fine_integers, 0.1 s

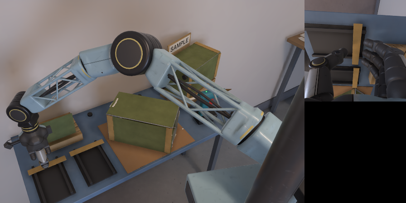R 516 711 74, 0 0 -100, 93 36 -1, 39, tips 0 -32 176, 30 30 178, 0 30 178, -30 30 178. Base. Camera -243 426 986, 74 -16 -65, -19 -98 3
51560,71060,7364,-17795,-25878,105,3863,0,-3212,17607,3034,2964,17835,0,2981,17813,-3034,2959,17831,0,0,0

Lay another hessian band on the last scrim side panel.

51613,71005,7236,-17792,-25880,40,3787,0,-3188,17576,3034,2908,17793,0,2903,17770,-3034,2893,17802,-6,-1,-1
